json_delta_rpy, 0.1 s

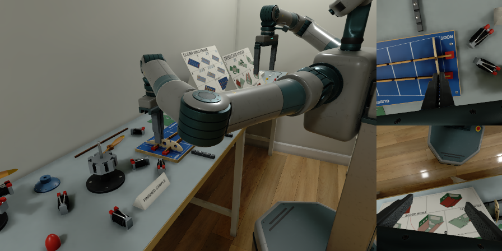R 442 -100 189, 0 0 -100, 0 100 0, 128. L 420 574 43, 0 0 -100, -34 94 0, 3. Base. Camera -237 1002 433, 69 -60 -40, -66 -75 -2

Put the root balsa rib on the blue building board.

{"left": {"position": {"x": 0.2, "y": -0.1, "z": -1.9}, "grip": 0.00}}
